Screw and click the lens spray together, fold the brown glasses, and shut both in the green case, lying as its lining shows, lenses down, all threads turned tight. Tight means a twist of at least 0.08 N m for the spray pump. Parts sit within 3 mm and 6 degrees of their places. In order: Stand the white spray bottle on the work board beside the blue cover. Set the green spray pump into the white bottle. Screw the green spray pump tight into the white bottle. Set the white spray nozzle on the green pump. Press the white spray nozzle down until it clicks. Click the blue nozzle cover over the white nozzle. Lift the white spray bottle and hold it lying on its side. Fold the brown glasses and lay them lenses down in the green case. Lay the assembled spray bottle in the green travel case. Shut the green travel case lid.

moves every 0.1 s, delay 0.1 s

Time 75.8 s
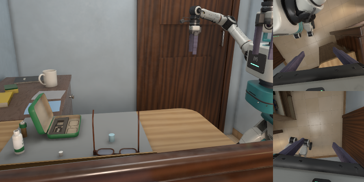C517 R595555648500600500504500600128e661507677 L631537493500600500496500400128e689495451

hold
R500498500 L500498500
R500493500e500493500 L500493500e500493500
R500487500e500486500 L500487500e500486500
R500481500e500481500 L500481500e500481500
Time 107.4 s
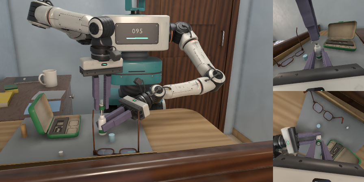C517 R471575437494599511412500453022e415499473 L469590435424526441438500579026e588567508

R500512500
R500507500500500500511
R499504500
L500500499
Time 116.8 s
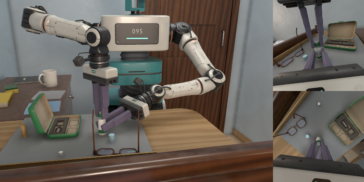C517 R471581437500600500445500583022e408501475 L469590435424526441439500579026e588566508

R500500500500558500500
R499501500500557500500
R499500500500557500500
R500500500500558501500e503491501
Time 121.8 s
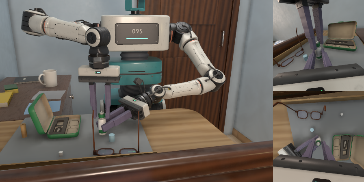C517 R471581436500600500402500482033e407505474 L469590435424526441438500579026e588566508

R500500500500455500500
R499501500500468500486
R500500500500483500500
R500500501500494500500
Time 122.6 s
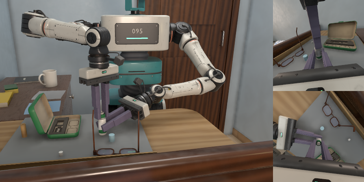C517 R471581437500600500431500427022e407506474 L469590435424526441438500579026e588566508

R500500500500513500500
R500500500500525500500
R500500500500540500500e502494500
R500500500500552500500
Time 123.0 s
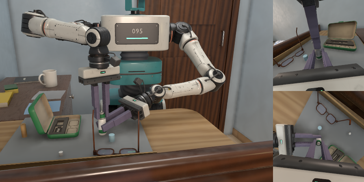C517 R471581437500600500409500458022e407505474 L469590435424526441439500579026e588566508

R500500500500556500500
R500500499500557500500
R500500499500558501500e503494500
R500500500500558501500
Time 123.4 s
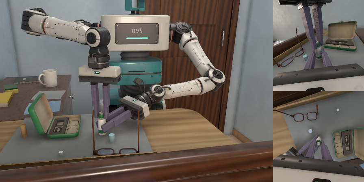C517 R471581436500600501409500542022e408503475 L469590435424526441438500579026e588566508

R499500500499557500500
R499500500499557500500e500495501
R499500500500558500500
R500500500500558500500e502493501
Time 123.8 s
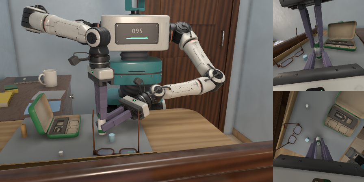C517 R471581436500600500475500597022e408501475 L469590435424526441439500579026e588566508

R499500500500557501500
R499500500500557501500
R499500500500558500500e502493501
R499500500500558500500
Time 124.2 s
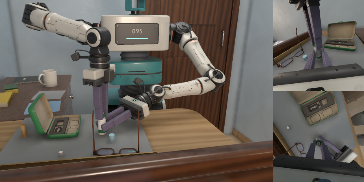C517 R471581436500600500559500581022e409498475 L469590435424526441439500579026e588567508

R500500501500557500500
R500500501500557500500
R500500501500557501500e505490501
R500500501500558501500
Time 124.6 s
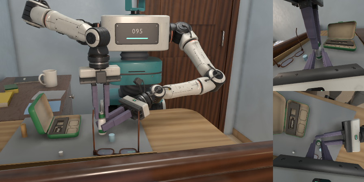C517 R471582436500600500600500507022e410495476 L469590435424526441439500579026e588567508

R500500501500558500500
R500501501500557500500
R500500501500557500500e505489502
R500500501500557500500
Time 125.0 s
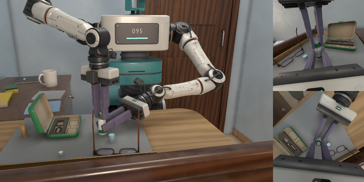C517 R471582436500600500568500427022e411491476 L469590435424526441439500579026e588567508

R500500501500557500500
R500500501501556500500
R500500500501546500500
R500500500500532501511
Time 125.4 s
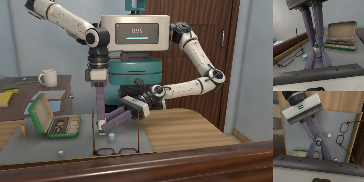C517 R471582436500600500495500400022e413488477 L469590435424526441439500579026e588566508

R500500500500517501500
hold
hold
R500500500500500500500
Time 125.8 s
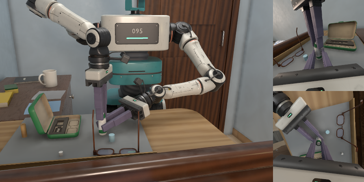C517 R471582436500600500480500402033e414487477 L469590435424526441438500579026e588566508

hold
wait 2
R500500500500488500500
R500500500500475500500
R500500500500461500500
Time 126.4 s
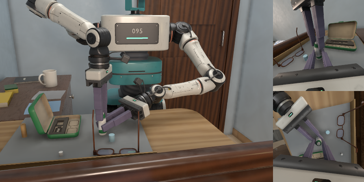C517 R471582436500600500492500400033e414488477 L469590435424526441438500579026e588566508

R500500501500450500500e496506499
R500500500500446500500
R500500500500445500500
R500500500500445500500
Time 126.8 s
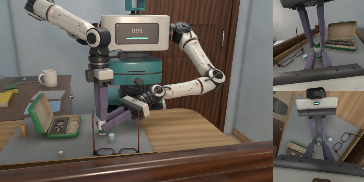C517 R471582436499600500563500422033e412492476 L469590435424526441438500579026e588566508

R500500500500444500500
R500500500500444500500e497506499
R500500500500445500500
R500500500501445500500
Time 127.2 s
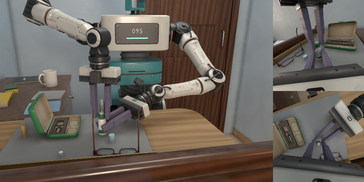C517 R471582436500600500600500496033e410495476 L469590435424526441438500579026e588566508

R500500500501445500500
R500500500500444500500e497505500
R500500500500446499500
R500500500500457499500
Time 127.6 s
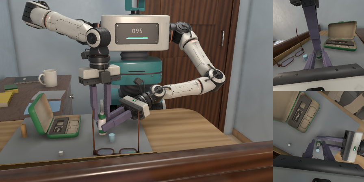C517 R471582437500600500569500572033e409498475 L469590435424526441438500579026e588567508

R500501500500470500485
R500500500500484500500
R500499500500495500500
R500500500
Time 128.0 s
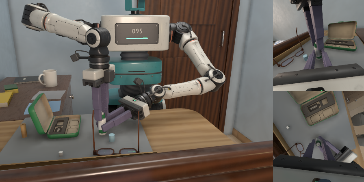C517 R471582436500600500537500593033e408499475 L469590435424526441438500579026e588566508

hold
hold
R500500500500502500500
R500500500500510500500
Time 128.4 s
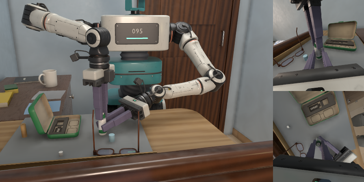C517 R471582436500600500537500593022e408499475 L469590435424526441438500579026e588566508

R500500500500520500500
R500500500500534500500e502493501
R500500500500545500500
R500500500500550500500
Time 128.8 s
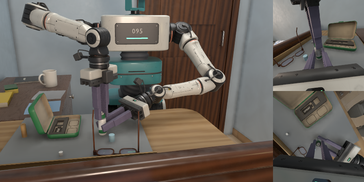C517 R471582436500600500571500571022e409497475 L469590435424526441439500579026e588566508

R500500500500549500500
R500500500500539501500
R500500500500527501500
R500500499500514500500
